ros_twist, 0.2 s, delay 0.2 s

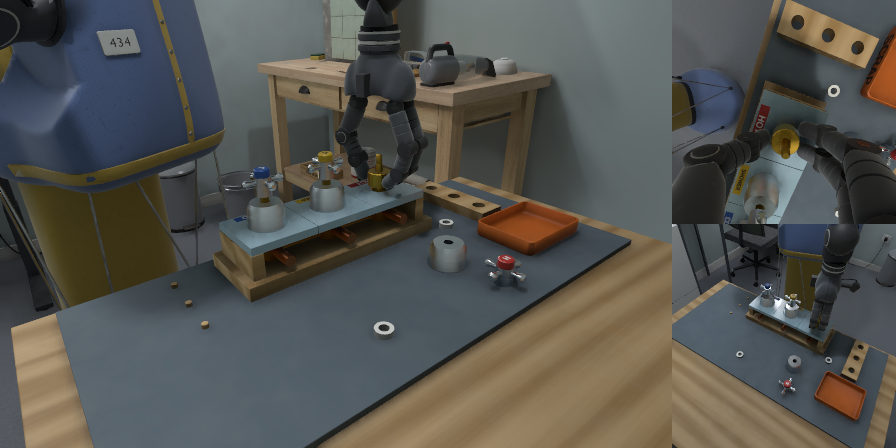R 632 26 929, 0 0 -100, 100 -10 0, 34, tips 0 -29 177, 15 28 178, -15 28 178. Camera 941 -592 1165, -48 76 -43, 85 52 -3

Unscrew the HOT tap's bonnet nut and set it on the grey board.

twist: {linear: {x: -0.002, y: 0.004, z: 0.018}, angular: {x: 0.00, y: 0.00, z: -1.44}}
gripper: {position: 0.036}
thumb: {thumb_x: 0.000, thumb_y: 0.000, thumb_z: 0.000}
index: {index_x: 0.000, index_y: 0.000, index_z: 0.000}
middle: {middle_x: 0.000, middle_y: 0.000, middle_z: 0.000}
